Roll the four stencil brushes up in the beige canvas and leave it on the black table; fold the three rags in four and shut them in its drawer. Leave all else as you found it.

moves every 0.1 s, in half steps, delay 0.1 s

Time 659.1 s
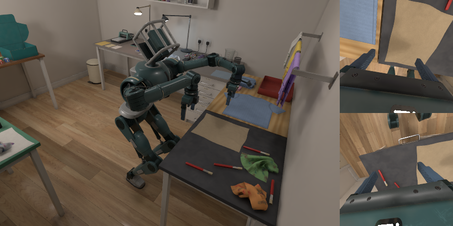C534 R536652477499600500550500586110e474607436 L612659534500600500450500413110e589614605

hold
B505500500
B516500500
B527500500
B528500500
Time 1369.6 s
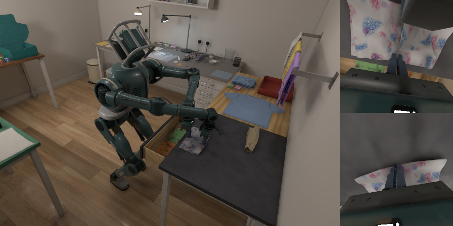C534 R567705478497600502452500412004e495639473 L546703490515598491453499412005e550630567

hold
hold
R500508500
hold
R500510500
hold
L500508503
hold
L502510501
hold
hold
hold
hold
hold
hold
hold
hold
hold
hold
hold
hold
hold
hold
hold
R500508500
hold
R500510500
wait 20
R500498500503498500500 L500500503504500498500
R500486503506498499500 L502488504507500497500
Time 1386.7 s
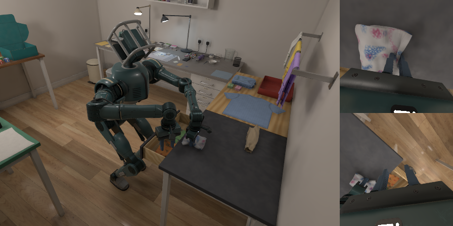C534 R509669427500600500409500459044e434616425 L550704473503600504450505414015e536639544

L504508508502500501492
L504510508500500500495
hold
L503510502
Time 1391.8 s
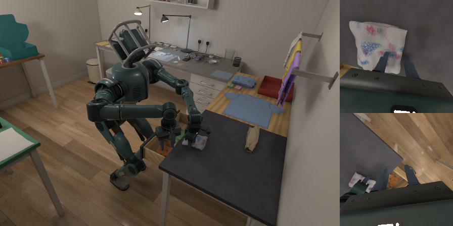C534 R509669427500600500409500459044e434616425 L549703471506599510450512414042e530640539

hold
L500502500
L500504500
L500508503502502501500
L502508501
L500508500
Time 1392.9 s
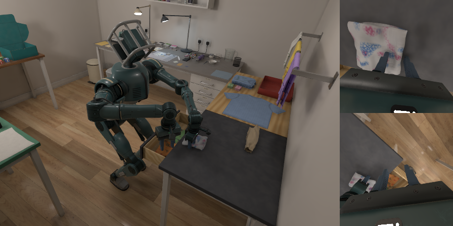C534 R509669427500600500409500459044e434616425 L549704471506599509449511415039e530641539

L504508505504500498496
hold
L506508509504498498496
L506508509506498499500
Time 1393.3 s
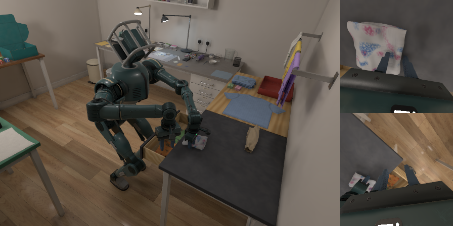C534 R509669427500600500409500459044e434616425 L549704471506599510449512415033e530641539

L507508510507500497495
L507508510
L508508513508500496496
hold
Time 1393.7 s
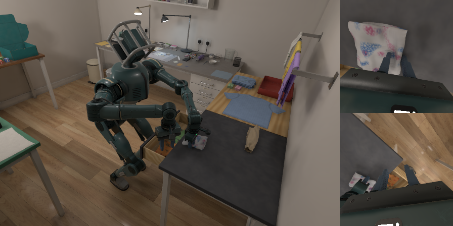C534 R509669427500600500409500459044e434616425 L549704472507599512449514415027e529641538

L507508510508498496495
L509508511508498496500
L509508511508500496496
L509508511508500496500
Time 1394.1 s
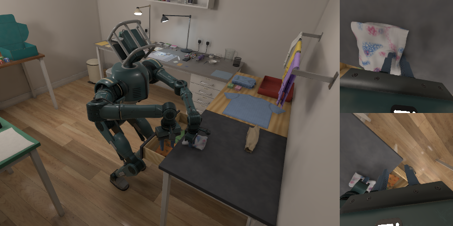C534 R509669427500600500409500459044e434616425 L550703472509598515449517415020e528641537

L509508511509498494495
L508508513511498495500
L508506513511500495492
L508508513508500496492
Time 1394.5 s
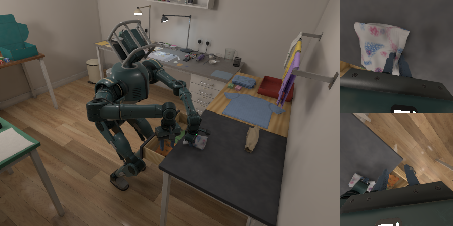C534 R509669427500600500409500459044e434616425 L550703474512597520450523416009e525641535

L507506510505500496500
hold
L502508504
hold
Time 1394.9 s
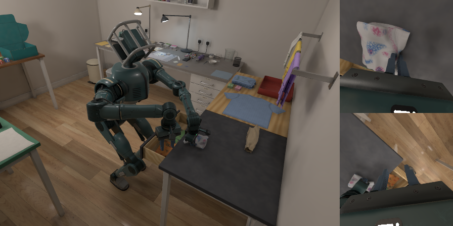C534 R509669427500600500409500459044e434616425 L551703475513597521450525417008e525641535

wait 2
L502496504
L503482507499498502500
L506468509496498502500
L508458513495498504495
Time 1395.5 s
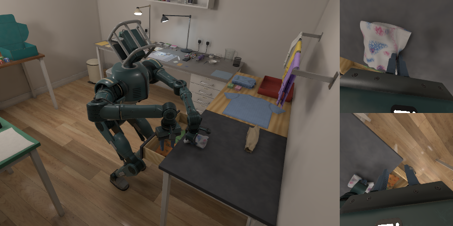C534 R509669427500600500409500459044e434616425 L552699476512597520451523416006e529639538

L508456520495500504500
L510458524495500504500
L510462527494500505500
L511466530494500505500
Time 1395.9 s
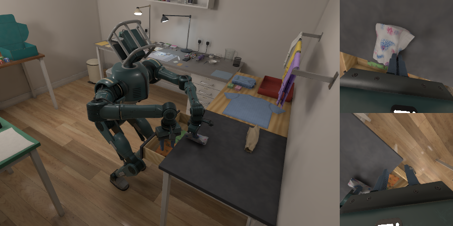C534 R509669427500600500409500459044e434616425 L554690481509598515450518415003e537633546

L509466531495500504500e532470545
L509464531496500502500e527472541
L508464530496500502500
L506464529496500502500
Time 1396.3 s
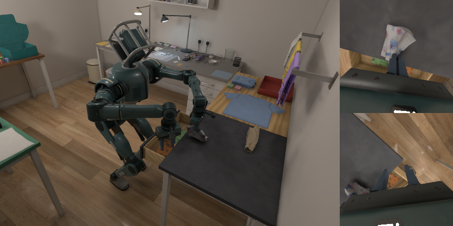C534 R509669427500600500409500459044e434616425 L556682488507599512450514414003e544628555

L505464531498500503500
L504464532498500503500
L503468530496500502500
L501472526
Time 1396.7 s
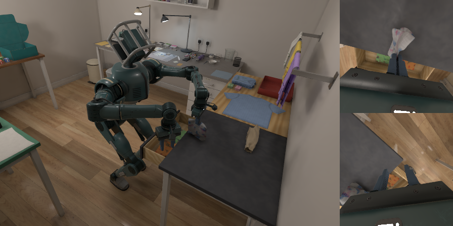C534 R509669427500600500409500459044e434616425 L557675494506599509450511414003e548624564

L499480522499500502500
L501484516
L501492508
hold
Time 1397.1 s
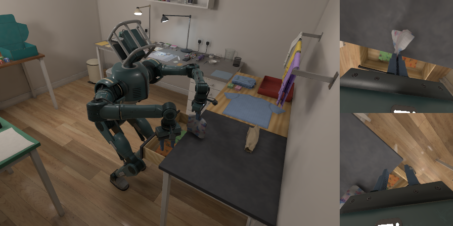C534 R509669427500600500409500459044e434616425 L557672498505600509450510414003e549623567

hold
hold
hold
hold
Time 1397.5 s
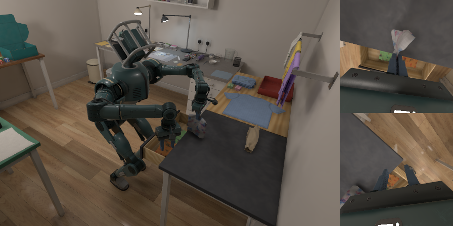C534 R509669427500600500409500459044e434616425 L557672498505599509450510414003e549623567

hold
hold
hold
hold
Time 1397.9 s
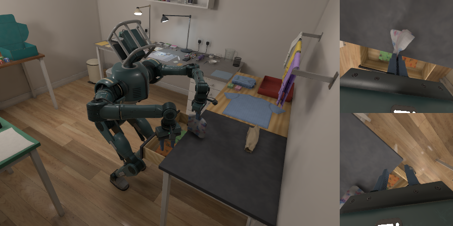C534 R509669427500600500409500459044e434616425 L557672498505599509450510414003e549623567

hold
hold
hold
hold
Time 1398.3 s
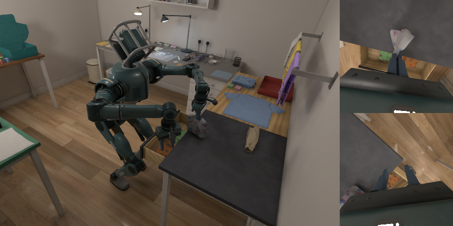C534 R509669427500600500409500459044e434616425 L557672498505599509450510414003e549623567

hold
hold
hold
hold
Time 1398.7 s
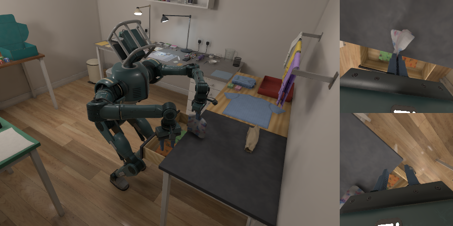C534 R509669427500600500409500459044e434616425 L557672498505599509450510414003e549623567

hold
hold
hold
hold
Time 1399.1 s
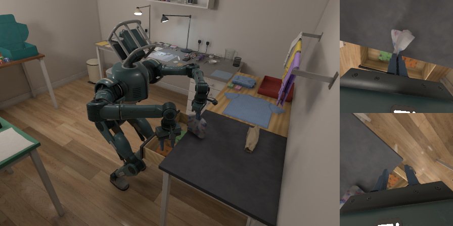C534 R509669427500600500409500459044e434616425 L557672498505599509450510414003e549623567

hold
hold
L499490512499500502500
L498480523
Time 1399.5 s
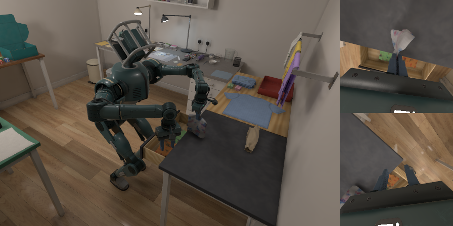C534 R509669427500600500409500459044e434616425 L556671498505600509450510414003e549622568

L499476536497500500500e511482540
L499480546
L499488553
L496498556
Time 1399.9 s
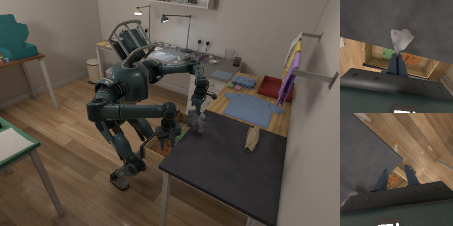C534 R509669427500600500409500459044e434616425 L556667509505600507450508414003e552620578

L496502556
L498500558
L496500556
L496500556
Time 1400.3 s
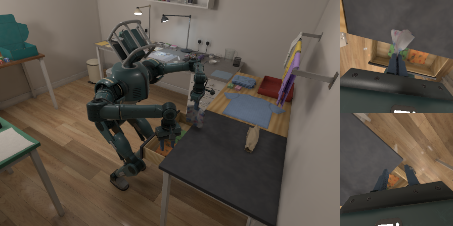C534 R509669427500600500409500459044e434616425 L555667522504600507450508414003e555621591

L496502556503500500500
L494502557e500496552
L492502556
L492502556
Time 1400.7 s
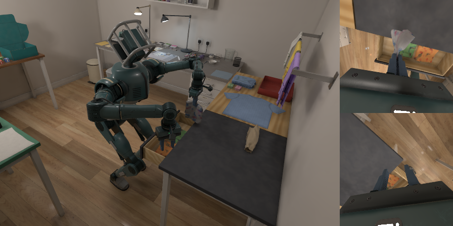C534 R509669427500600500409500459044e434616425 L554667533505600508450509414003e555621603

L489506553
L485510551503500500500
L485522546504500498500
L485534541504500498500
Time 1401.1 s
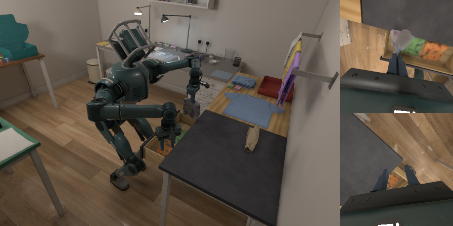C534 R509669427500600500409500459044e434616425 L551670544506599510450511414003e554623613

L487538532
L489536526503500500500
L492528519
L492520511
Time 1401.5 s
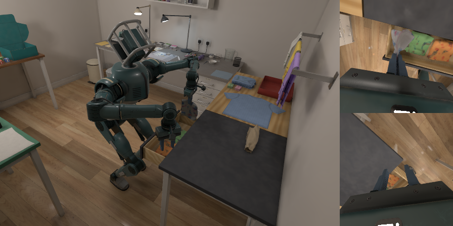C534 R509669427500600500409500459044e434616425 L548678550506599512450513415003e553626618

L495510506
hold
L500500500
hold
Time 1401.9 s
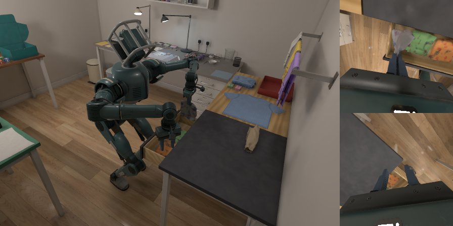C534 R509669427500600500409500459044e434616425 L548679551506599512450513415003e553627619

hold
hold
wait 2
L499508494501500498500
L497518490
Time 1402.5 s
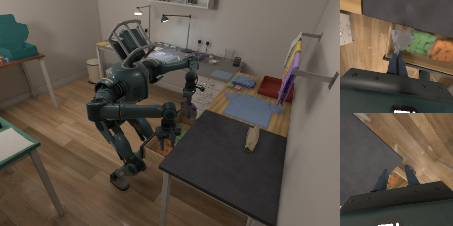C534 R509669427500600500409500459044e434616425 L548679551507599512450513415003e553627618

L495528489501500498500
L494534491501500498500
L495538494504500498500e504506484
L498538496
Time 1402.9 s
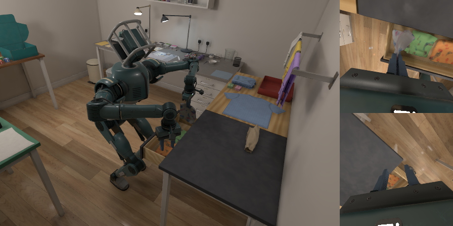C534 R509669427500600500409500459044e434616425 L547686549508599513450515415003e554629615

L501538498502500497500
L500538500
L500538500503500500500
L500538500504500498500
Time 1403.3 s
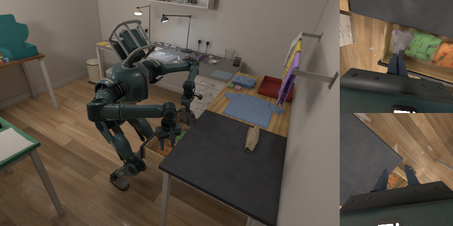C534 R509669427500600500409500459044e434616425 L547695548510598516450519415003e555633613

L498538496505500496500
L496536492505500496500
L492528484504500498500
L486520475504500498500
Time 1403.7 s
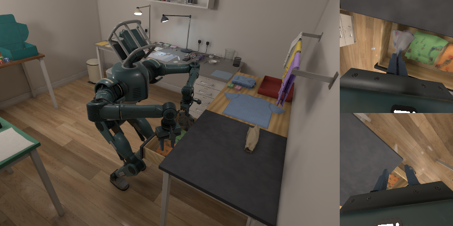C534 R509669427500600500409500459044e434616425 L546703547512597520451523416003e556636608

L482518470505500496500
L484518471505500496500
L483520473504500498500
L484520474504500498500
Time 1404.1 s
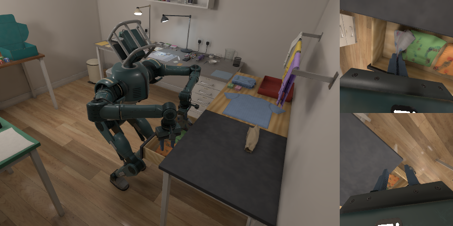C534 R509669427500600500409500459044e434616425 L542707541514596523451527417003e557638597

L484520474504500498500e498504454
L485522472504500498500
L485524472
L484524474501500498500
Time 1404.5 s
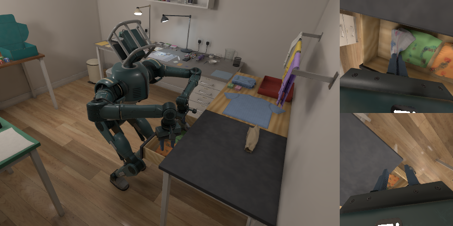C534 R509669427500600500409500459044e434616425 L539711535515595526452530418003e556640588

L484524474501500498500
L486526475501500498500
L486528475501500498500
L485526477
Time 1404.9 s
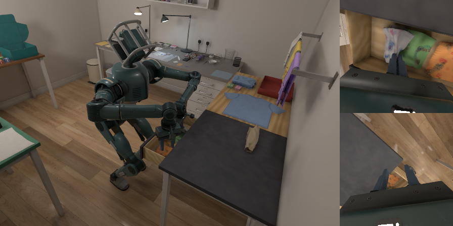C534 R509669427500600500409500459044e434616425 L535718529517595527452532418003e555644580

L485526477
L488528476
L488526479
L488522482
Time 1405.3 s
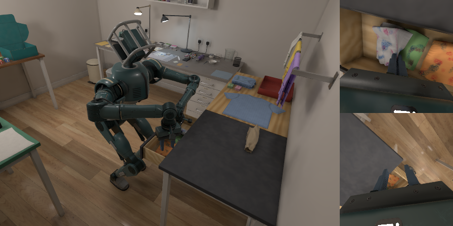C534 R509669427500600500409500459044e434616425 L533723524517595528452532418003e553649574

L492518484500500500500
L494514488
hold
hold
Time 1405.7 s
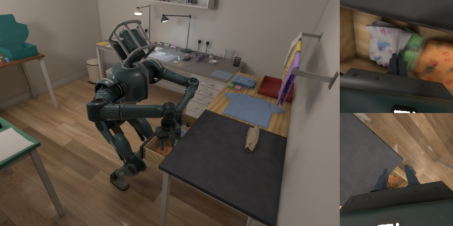C534 R509669427500600500409500459044e434616425 L531727521517595528452532418003e551651571

hold
hold
L496504495498500503511
L493506490493500507525
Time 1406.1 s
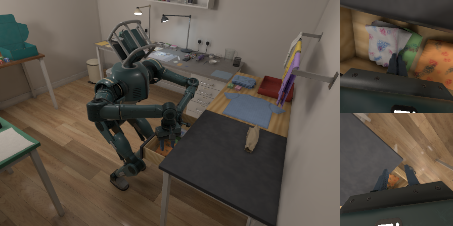C534 R509669427500600500409500459044e434616425 L531727521516595527452531418005e551651571

L492506487490500507500
L492504484488500506526
L491502486487500508500
L491498486488500506500
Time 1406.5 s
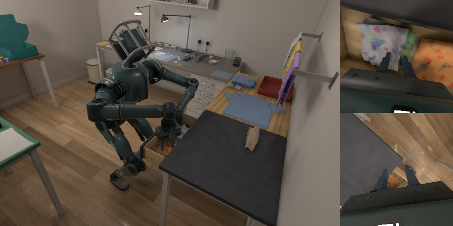C534 R509669427500600500409500459044e434616425 L529728518510598517450520415040e552652573

L492496487492500504500
L492494487e497494488
L492490484
L492484484
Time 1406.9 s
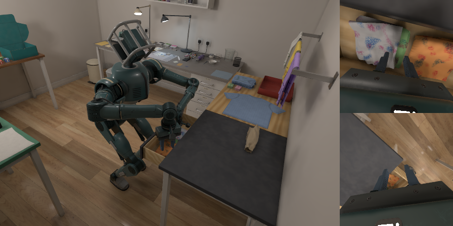C534 R509669427500600500409500459044e434616425 L527726515509598515450517415040e552651572

L492474487496500502500
L496458492491500506500
L502438501488500506500
L504424508488500506500
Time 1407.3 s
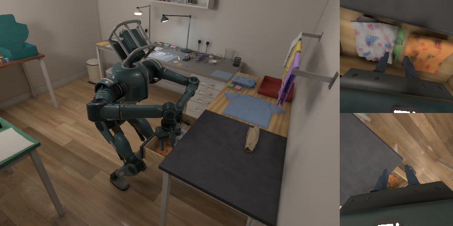C534 R509669427500600500409500459044e434616425 L526715513505600508450510414040e553648575

L503418512490500507500
L504416515490500507500e513458544
L504422518491500506500e510456537
L504434515
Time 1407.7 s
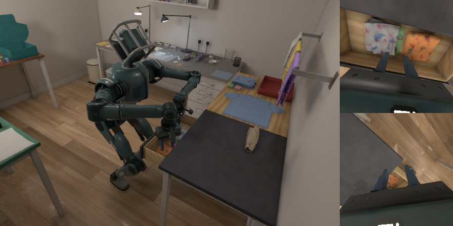C534 R509669427500600500409500459044e434616425 L527697516501600500450501414040e556639584

L501462508499500502500
hold
L500500500
hold
B499500500
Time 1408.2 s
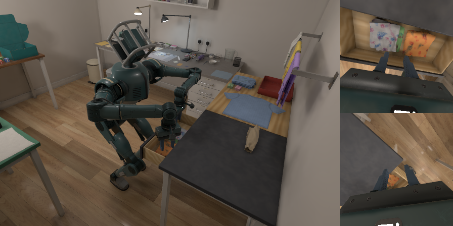C534 R509669427500600500409500459044e434616425 L527694517500600500450500414040e556637586

B490500500
B478500500
B470500500
B473500500
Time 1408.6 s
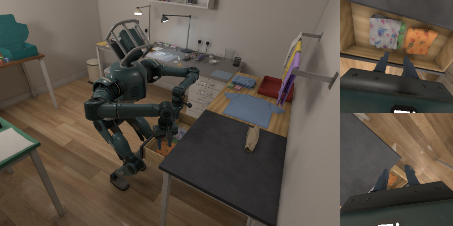C534 R502669431500600500409500459044e427616429 L520694521500600500450500414040e549637590

hold
hold
hold
hold
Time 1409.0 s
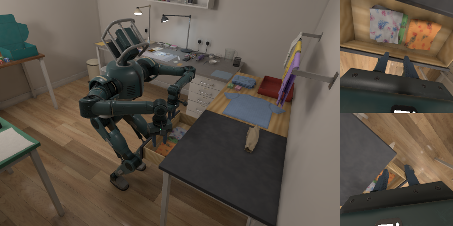C534 R500669433500600500409500459044e424616431 L518694523500600500450500414040e546637592

hold
hold
hold
hold
L496500502500508497494
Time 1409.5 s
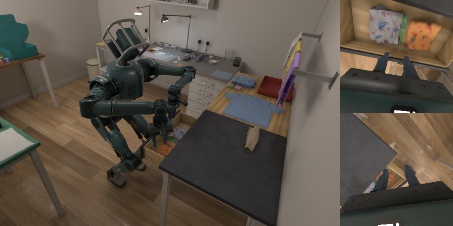C534 R500669433500600500409500459044e424616431 L518694523500600500450500414040e547637592

L492500501500518497500
L488500503499526494500
L485502504499532492500
L482502504499534492500
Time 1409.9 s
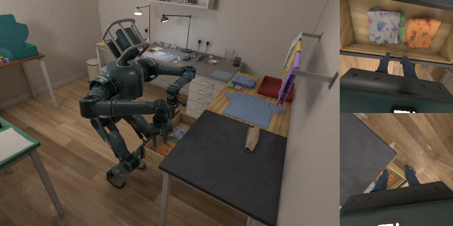C534 R500669433500600500409500459044e424616431 L516694523503600499437502422034e546636591

L481502506500534493500
L483504507500534493500
L483504507497532493500
L481504506497532493500
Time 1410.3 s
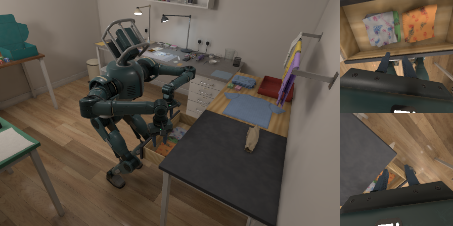C534 R500669433500600500409500459044e424616431 L511695525510599496418506443034e546636590

L480504508500534493500
L480504508500534493500
L480506508499534492496e499492494
L480506508499534492500
